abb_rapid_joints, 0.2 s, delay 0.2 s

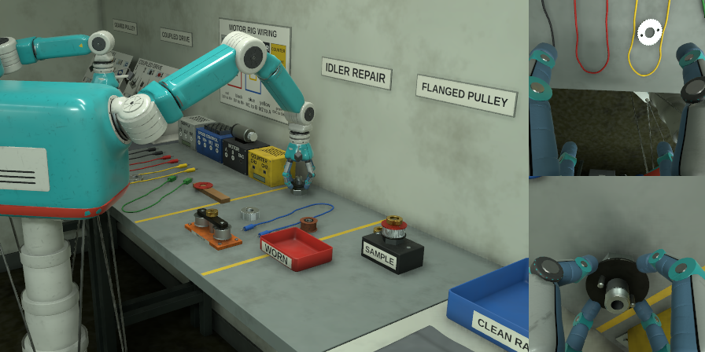R joints -58 144 -3 80 -15 43 97, 359 -635 33, -1 -1 -100, 67 74 -1, 51, tips 0 -32 123, 32 0 122, 0 33 122, -32 0 122. L joints 105 23 -70 81 -76 96 -8, 418 -29 212, 0 0 -100, 0 -100 0, 126, tips 0 73 123, 73 0 123, 0 -73 123, -73 0 123. Torso joints 419. Base. Camera -1425 -765 649, 94 12 -32, 13 -99 1
T_ROB_R: MoveAbsJ [-57.5,144.0,-3.4,79.6,-14.6,43.4,96.9], vmax, fine, tool0;
T_ROB_R: g_MoveTo 50.9;
T_ROB_R: Set_thumb [0.0,-31.7,122.7];
T_ROB_R: Set_index [32.5,0.0,122.5];
T_ROB_R: Set_middle [0.0,32.6,122.4];
T_ROB_R: Set_ring [-31.9,0.0,122.5];
T_ROB_L: MoveAbsJ [105.3,22.5,-69.6,81.4,-76.3,95.9,-8.1], vmax, fine, tool0;
T_ROB_L: g_MoveTo 126.1;
T_ROB_L: Set_thumb [0.0,72.7,123.1];
T_ROB_L: Set_index [72.8,0.0,123.1];
T_ROB_L: Set_middle [0.0,-72.8,123.1];
T_ROB_L: Set_ring [-72.8,0.0,123.1];
Set_torso [419.2];
Set_base [0.0,0.0,0.0];

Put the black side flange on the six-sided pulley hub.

T_ROB_R: MoveAbsJ [-59.6,142.2,0.2,79.3,-18.6,43.0,99.6], vmax, fine, tool0;
T_ROB_R: g_MoveTo 36.1;
T_ROB_R: Set_thumb [0.0,-12.1,114.9];
T_ROB_R: Set_index [4.3,1.0,110.9];
T_ROB_R: Set_middle [2.0,3.5,110.4];
T_ROB_R: Set_ring [-3.1,1.0,109.6];
Set_base [0.2,0.0,0.0];
